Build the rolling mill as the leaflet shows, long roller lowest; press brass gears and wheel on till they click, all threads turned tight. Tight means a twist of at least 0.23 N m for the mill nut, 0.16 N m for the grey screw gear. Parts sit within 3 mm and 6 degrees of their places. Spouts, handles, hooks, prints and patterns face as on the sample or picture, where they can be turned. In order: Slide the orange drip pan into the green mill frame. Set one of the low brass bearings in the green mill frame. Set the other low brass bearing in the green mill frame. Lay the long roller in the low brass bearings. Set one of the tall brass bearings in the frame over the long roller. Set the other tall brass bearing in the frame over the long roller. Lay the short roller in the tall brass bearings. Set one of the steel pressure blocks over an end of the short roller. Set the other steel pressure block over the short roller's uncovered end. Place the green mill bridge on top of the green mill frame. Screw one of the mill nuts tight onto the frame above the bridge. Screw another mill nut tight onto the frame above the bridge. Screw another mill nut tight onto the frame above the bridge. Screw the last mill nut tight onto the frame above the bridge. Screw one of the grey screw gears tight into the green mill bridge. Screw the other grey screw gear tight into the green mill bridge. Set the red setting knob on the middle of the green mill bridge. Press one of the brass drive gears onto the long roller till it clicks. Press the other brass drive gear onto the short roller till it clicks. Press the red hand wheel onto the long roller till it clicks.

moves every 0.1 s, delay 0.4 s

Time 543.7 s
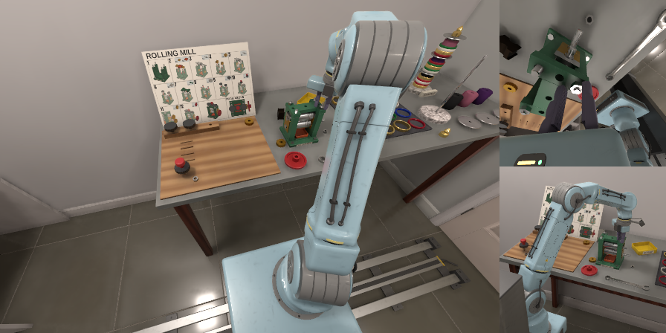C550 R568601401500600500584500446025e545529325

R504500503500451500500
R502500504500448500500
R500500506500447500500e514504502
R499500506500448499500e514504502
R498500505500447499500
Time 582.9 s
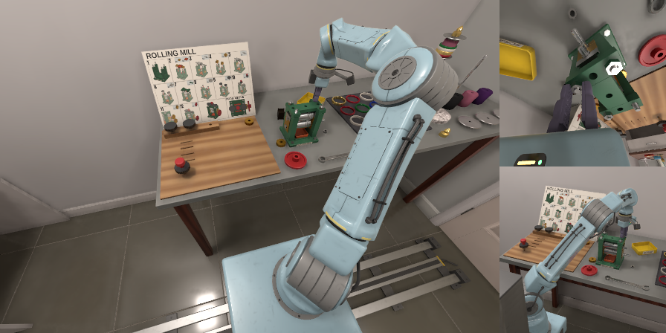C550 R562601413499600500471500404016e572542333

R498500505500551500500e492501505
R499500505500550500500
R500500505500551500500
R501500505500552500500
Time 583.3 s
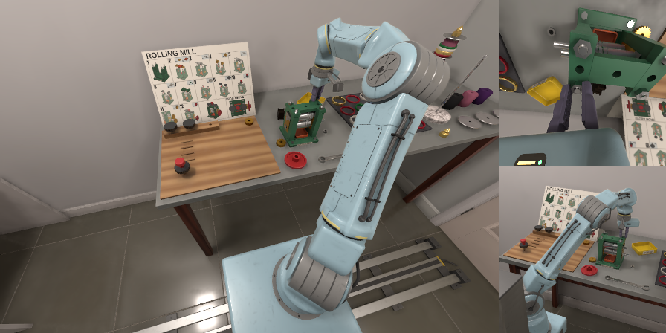C550 R561601414500600500412500452016e566540333

R502500505500553501500
R503500505500554501500
R504500504500554500500e494501504
R504500503500553500500e495501503
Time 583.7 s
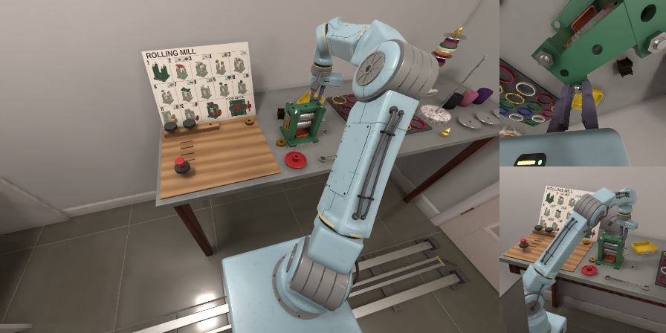C550 R561601416500600500404500528016e562540334

R505500503500553500500e493500503
R505500502500553500500e492499502
R505500501500553500500e492499502
R505500500500553500500e492499501
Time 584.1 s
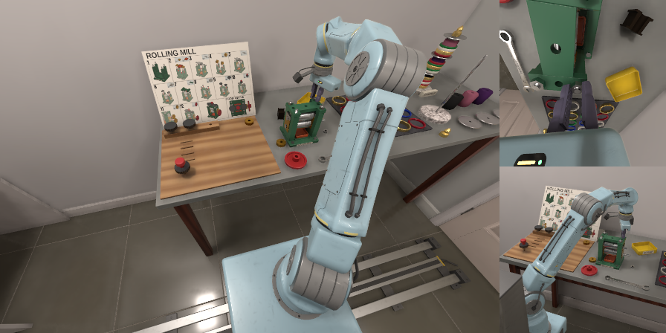C550 R562601417500600500455500589016e558540336

R504500499500553500500e491499500
R504500498500553500500e491498500
R503500497500554500500e491498500
R503500497500554500500
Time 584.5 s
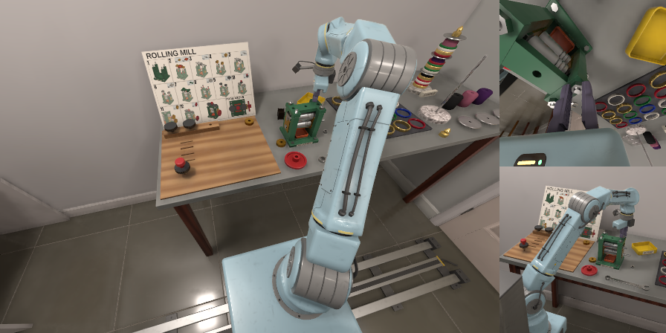C550 R563601417500600500534500594016e555539337

R502500496500553500500
R501500496500548500500
R500500497500540500500
R500500498500529501500
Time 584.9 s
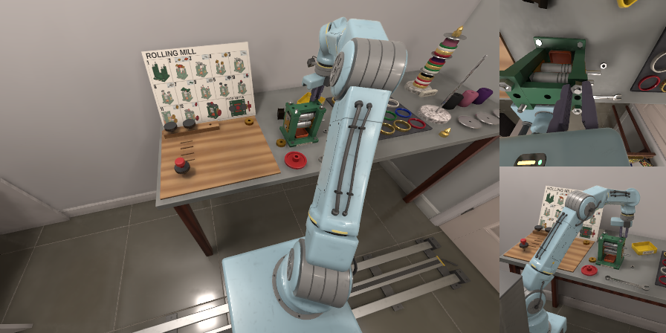C550 R565601416500600500592500539016e550538336

R500500499500519501500
R500500499500513500500
R499500499500512500500
R499500499500512500500
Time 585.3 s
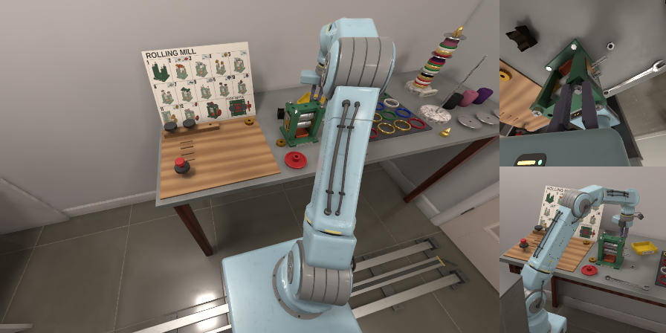C550 R565601415500600500596500473016e546537336

R499500499500512500500
R499500499500510500500e492500502
R499500500500507500500
R500500500500499500500
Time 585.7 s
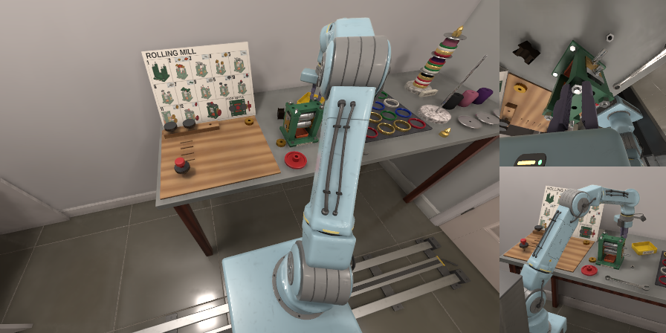C550 R565601415500600500589500453016e544537336

hold
hold
hold
hold
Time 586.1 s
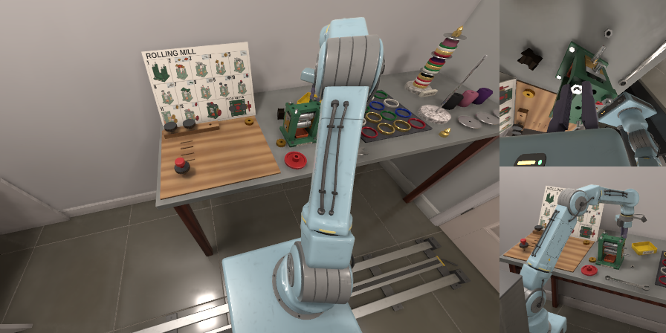C550 R564601414500600500583500444016e541537337

R500500500500500500510
R500500500500500500508
hold
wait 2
R500497500
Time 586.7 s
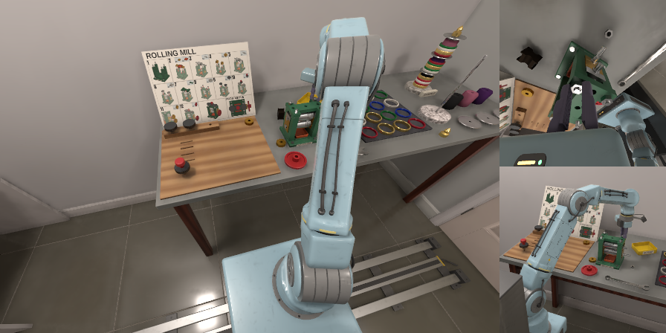C550 R565601414500600500584500446016e542537337

R501493499
R501483499500498500500
R502474499500496501503
R506471496500487503500
R512474492501478505500
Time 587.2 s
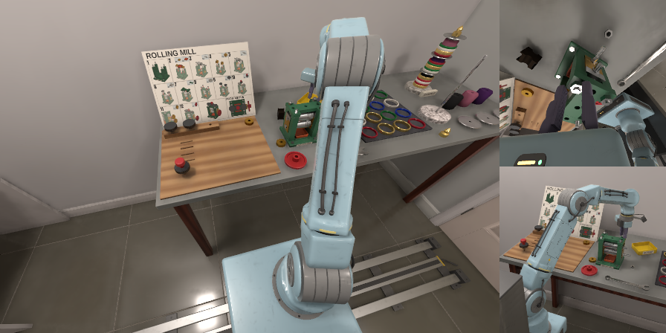C550 R565600414500600500584500446024e542537336

R521484487502469507500
R528494482503463509500
R531507480505460509500
R530519482506459509500
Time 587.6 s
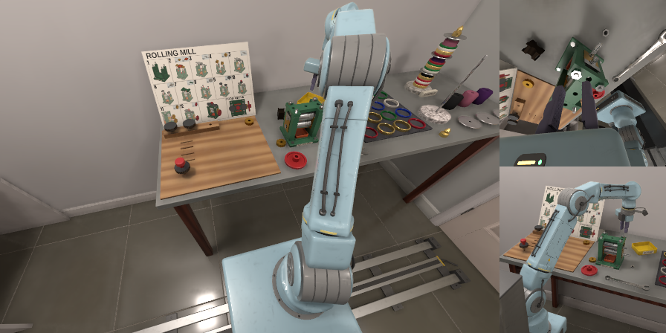C550 R566591413498600500589502454027e544536335

R524529489507459509500
R517536497509459509500
R507539506511459509500
R502541513513458510500
